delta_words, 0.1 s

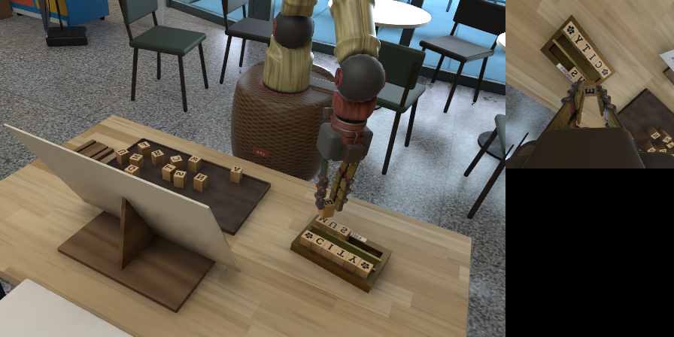R 205 550 662, -1 100 1, -96 -1 -27, 25. Base. Camera 668, 4 59 81, 100 -7 0

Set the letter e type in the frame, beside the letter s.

R right 36 down 7 near 16 ccw 20 tipright 1 close 25 B500500500
